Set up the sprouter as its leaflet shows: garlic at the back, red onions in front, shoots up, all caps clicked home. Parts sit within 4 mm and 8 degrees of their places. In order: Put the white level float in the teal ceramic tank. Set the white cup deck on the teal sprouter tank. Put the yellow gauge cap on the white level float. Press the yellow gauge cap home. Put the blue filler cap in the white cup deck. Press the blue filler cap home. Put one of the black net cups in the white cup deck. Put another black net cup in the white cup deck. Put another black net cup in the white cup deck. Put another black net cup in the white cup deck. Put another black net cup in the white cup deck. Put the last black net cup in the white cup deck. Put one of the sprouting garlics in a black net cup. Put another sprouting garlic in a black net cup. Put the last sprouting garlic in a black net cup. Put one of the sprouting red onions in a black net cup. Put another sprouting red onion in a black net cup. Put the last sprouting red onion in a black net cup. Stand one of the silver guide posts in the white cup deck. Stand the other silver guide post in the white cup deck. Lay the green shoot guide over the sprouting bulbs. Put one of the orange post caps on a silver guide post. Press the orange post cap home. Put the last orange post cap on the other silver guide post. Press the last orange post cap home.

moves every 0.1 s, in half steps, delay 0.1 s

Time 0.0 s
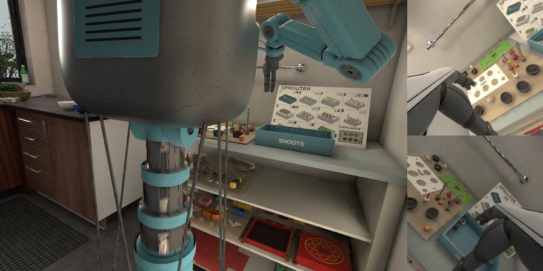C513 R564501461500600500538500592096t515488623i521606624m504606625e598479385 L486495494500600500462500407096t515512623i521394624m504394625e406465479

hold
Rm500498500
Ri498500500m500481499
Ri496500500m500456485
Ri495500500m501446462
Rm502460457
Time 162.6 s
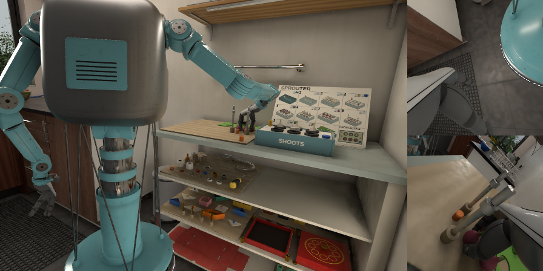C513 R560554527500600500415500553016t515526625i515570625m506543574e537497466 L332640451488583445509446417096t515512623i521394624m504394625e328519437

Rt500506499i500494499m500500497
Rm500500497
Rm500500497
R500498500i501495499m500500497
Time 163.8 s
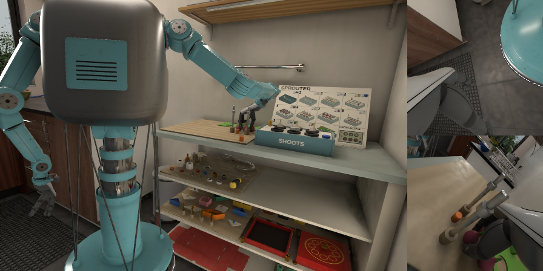C513 R560552527500600500415500553015t515526625i515569625m506543567e537497465 L332640451488583445509446417096t515512623i521394624m504394625e328519437

R500452500e511480487
R502428500500502500500
R503414497500504500500
R507406492500508500500
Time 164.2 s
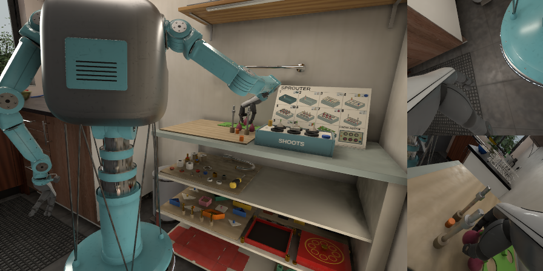C513 R561541527500600500416500554015t515526625i515569625m506543567e539494463 L332640451488583445509446417096t515512623i521394624m504394625e328519437

R510406488500510500500
R515410482498518502500e512470479
R521416475498526502500e512464471
R528432467500532500500
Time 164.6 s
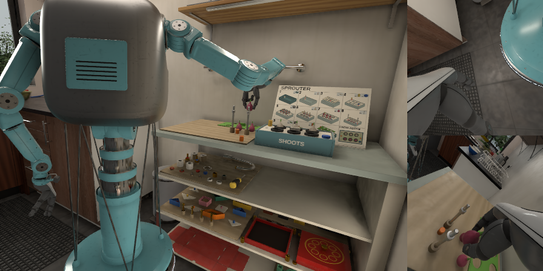C513 R563522524500600500422500563015t515526625i515569625m506543567e541489459 L332640451488583445509446417096t515512623i521394624m504394625e328519437

R531452462500536500500
R532474460500540500500
R532488460500540500500
R534498458498540500500
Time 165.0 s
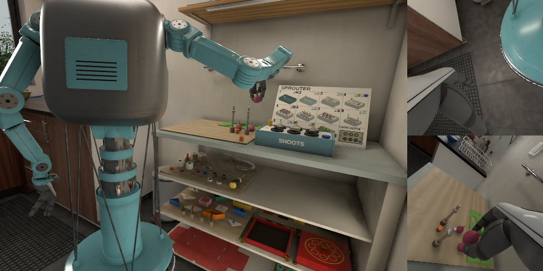C513 R569512516500600500442500581015t515526625i515569625m506543567e540487452 L332640451488583445509446417096t515512623i521394624m504394625e328519437

R532504460498540500500
R532506460500540500500
R532506460500540500500
R534504460500540500500
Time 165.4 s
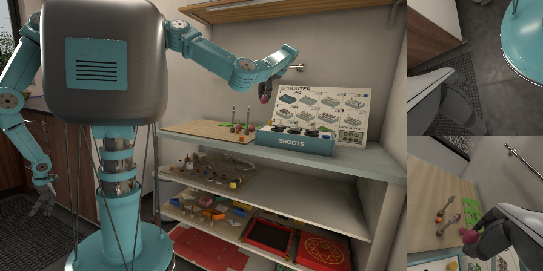C513 R576513508500600500468500595015t515526625i515569625m506543567e536489446 L332640451488583445509446417096t515512623i521394624m504394625e328519437

R534504460500540500500
R532504460500540498500
R532506460500538498500
R532506460500538500500
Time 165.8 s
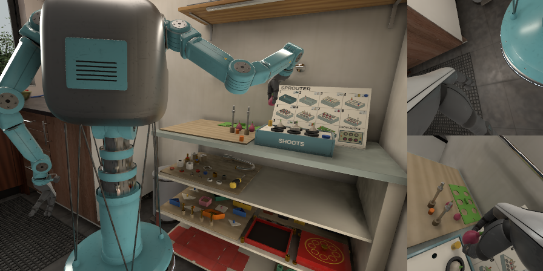C513 R583514499500600500497500600015t515526625i515569625m506543567e532491441 L332640451488583445509446417096t515512623i521394624m504394625e328519437

R534506460500540500500
R534504460500540500500
R532504460500540498500
R532504460498540498500
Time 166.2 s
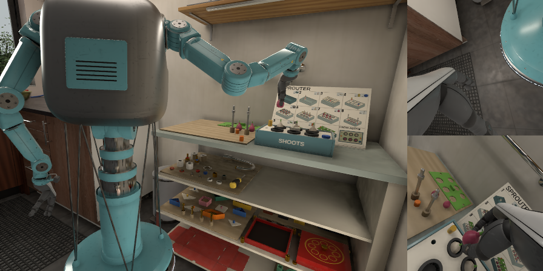C513 R590515491499600500525500597015t515526625i515569625m506543567e529493437 L332640451488583445509446417096t515512623i521394624m504394625e328519437

R532504460500540500500
R532506460500540500500
R532506460500540500500
R532504460500540498500
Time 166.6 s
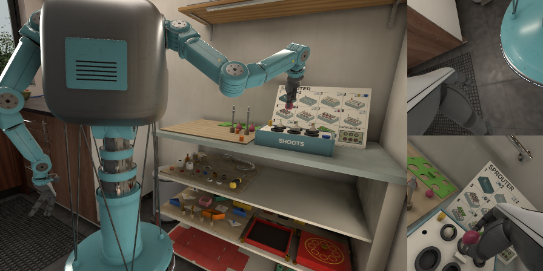C513 R597516482499600500552500585015t515526625i515569625m506543567e526494435 L332640451488583445509446417096t515512623i521394624m504394625e328519437

R532504458500540498500
R534504460498540500500
R534506460498540500500
R532504460500538498500
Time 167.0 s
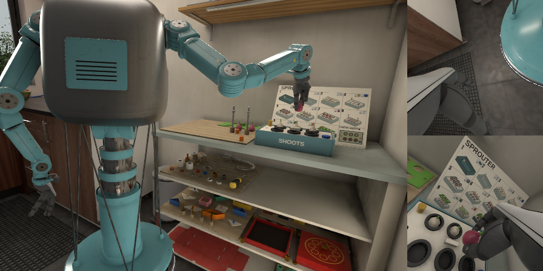C513 R604517473499600500575501567015t515526625i515569625m506543567e525494434 L332640451488583445509446417096t515512623i521394624m504394625e328519437

R532506460500540498500
R532512460500540500500
R531526462500538500500
R526554470500530498500
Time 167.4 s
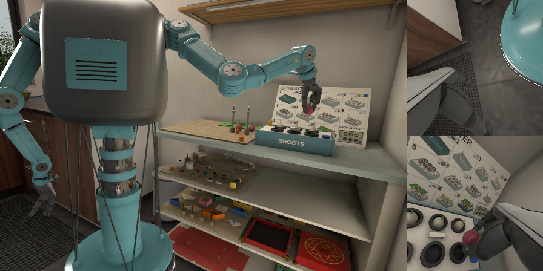C513 R611519465499600500590501543015t515526625i515569625m506543567e525494434 L332640451488583445509446417096t515512623i521394624m504394625e328519437

R518576478500522498500
R508570488
R503550495498504500500
R500526500
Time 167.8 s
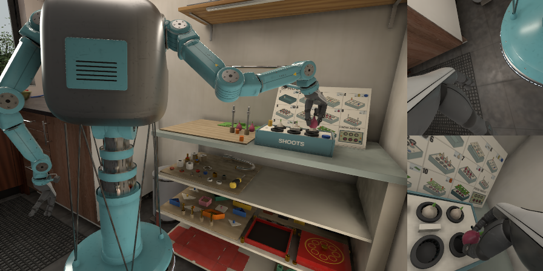C513 R614533461500600500595500530015t515526625i515569625m506543567e523498436 L332640451488583445509446417096t515512623i521394624m504394625e328519437

hold
hold
hold
R500500500
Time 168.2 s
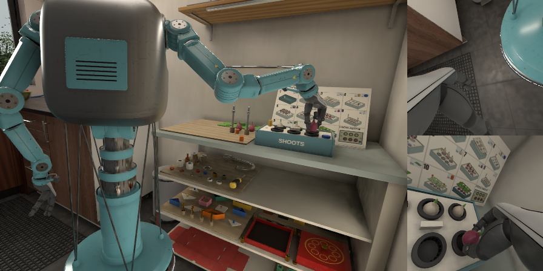C513 R614535461500600500595501530015t515526625i515569625m506543567e523499437 L332640451488583445509446417096t515512623i521394624m504394625e328519437

R500502500
R500508500
R498516500502500500500
R498520500
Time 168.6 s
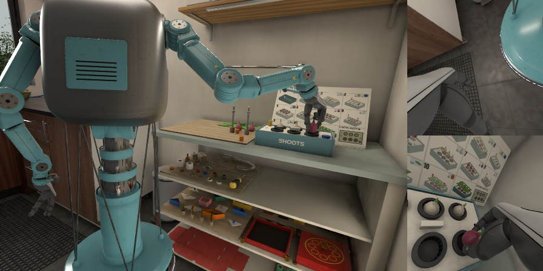C513 R614536461500600500595500530015t515526625i515569625m506543567e523500437 L332640451488583445509446417096t515512623i521394624m504394625e328519437

R500518500t500504499i500496499
R500512500t500501500i500499500
Rt500499500i500501500
R500502500t500499500i500501500
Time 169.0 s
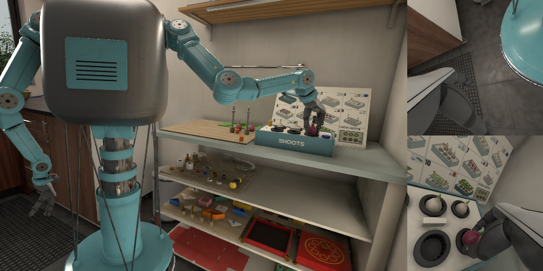C513 R614539461500600500595500530016t515526625i515570625m506543567e522501437 L332640451488583445509446417096t515512623i521394624m504394625e328519437

Rt500498500i500502500
Rt500497500i500503500
Rt500493500i500506500m500500501
Ri500506500m500500504
